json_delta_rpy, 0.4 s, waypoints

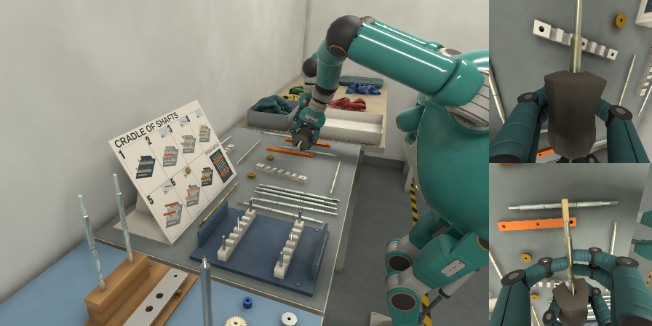R 487 -104 128, -4 4 -100, -100 2 4, 2, tips 0 -11 129, 12 9 129, -12 9 130. L 494 -9 101, 29 1 -96, 96 0 29, 12, tips 0 19 146, 12 -10 147, -12 -10 147. Base. Camera 288 1088 554, 33 -84 -43, -93 -37 1

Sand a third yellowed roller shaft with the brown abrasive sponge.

{"right": {"position": {"x": -1.2, "y": 0.1, "z": 0.0}, "rotation": {"roll": 0.4, "pitch": 9.3, "yaw": 0.0}, "grip": 0.00, "thumb": {"thumb_x": 0.0, "thumb_y": 15.3, "thumb_z": -10.5}, "index": {"index_x": 0.0, "index_y": -12.6, "index_z": -7.4}, "middle": {"middle_x": 0.0, "middle_y": -16.0, "middle_z": -12.9}}, "left": {"position": {"x": 3.3, "y": 34.7, "z": 1.8}, "rotation": {"roll": -0.1, "pitch": -9.5, "yaw": 0.0}, "grip": 0.00, "thumb": {"thumb_x": 0.0, "thumb_y": -3.1, "thumb_z": -0.7}, "index": {"index_x": 0.0, "index_y": 2.2, "index_z": -0.2}, "middle": {"middle_x": 0.0, "middle_y": 2.3, "middle_z": -0.4}}, "base": {"forward": -0.2, "left": 0.2, "turn_left": 0.0}}
